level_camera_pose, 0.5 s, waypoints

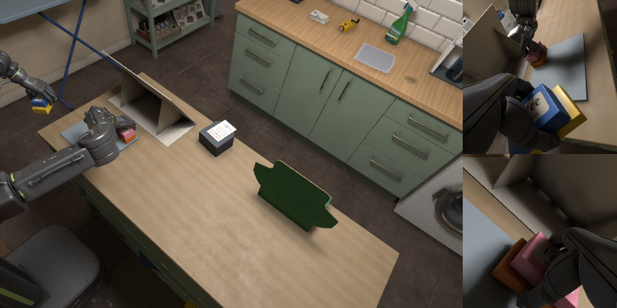R -364 1043 840, 1 100 0, 62 0 78, 65, tips 13 1 105, 17 78 106, 3 78 105, -11 79 102, -23 79 90. L -679 942 884, 0 100 0, -100 0 4, 50, tips 13 -7 105, 18 -70 105, 3 -70 106, -10 -71 102, -23 -66 92. Base. Camera 1918, 9 81 58, 99 -12 0
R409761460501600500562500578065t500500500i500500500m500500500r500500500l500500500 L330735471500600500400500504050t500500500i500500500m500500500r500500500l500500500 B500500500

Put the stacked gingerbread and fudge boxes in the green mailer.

R409761460501600500562500578051t500507500i500493500m500491500r500491500l500502499 L330735471500600500400500504035t501478497i500512499m500507499r500503500
